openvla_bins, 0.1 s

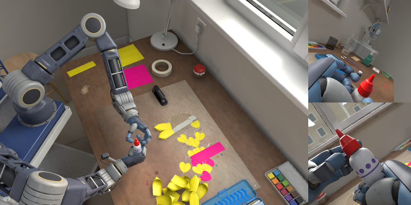R -54 156 1061, 22 -76 61, 97 9 -23, 0, tips 11 47 94, 17 31 64, 5 29 62, -8 24 57. L -65 157 988, -19 85 -49, -98 -11 18, 21, tips 14 -16 90, 14 -63 91, 5 -36 63, -8 -34 55. Camera 1794, 0 -61 -79

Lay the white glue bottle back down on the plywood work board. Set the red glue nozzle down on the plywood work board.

126 128 128 127 120 119 0 128 128 128 128 128 128 128 128 128 128 128 128 129 128 128 128 137 138 67 128 128 128 128 128 128 128 128 128 128 128 128
